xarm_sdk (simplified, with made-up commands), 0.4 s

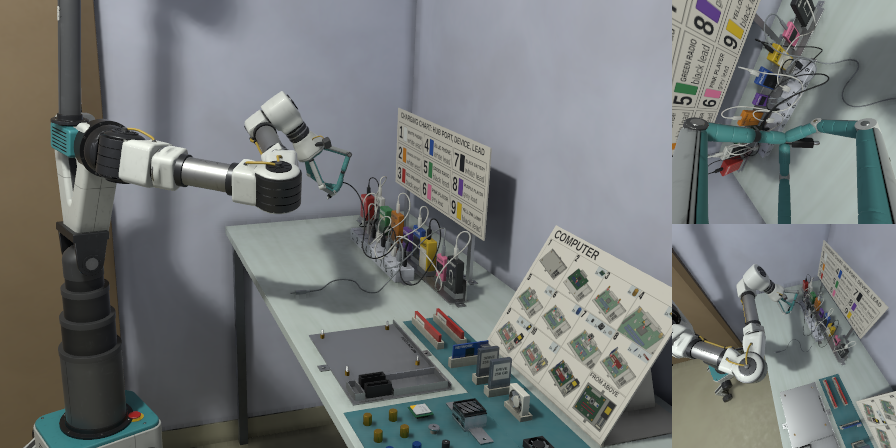R 631 -287 213, 55 -20 -81, -75 31 -59, 2, tips 0 -3 167, 7 4 167, -10 6 167. Base. Camera -624 -1906 796, 58 76 -31, 80 -60 1
arm.set_servo_cartesian([630.5, -287.1, 213.0, -144.1, 1.4, -111.4])
arm.set_gripper_position(9)
arm.move_thumb(0.0, -3.0, 167.2)
arm.move_index(6.7, 3.6, 167.0)
arm.move_middle(-9.5, 6.2, 167.2)
base.move(0.0, 0.0, 0.0)

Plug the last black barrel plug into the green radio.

arm.set_servo_cartesian([724.1, -224.0, 236.7, -128.7, 10.8, -117.6])
arm.set_gripper_position(0)
arm.move_thumb(0.0, 2.1, 164.2)
arm.move_index(1.6, 1.6, 163.9)
arm.move_middle(-4.0, 2.2, 164.7)
base.move(-0.2, 0.0, 0.0)
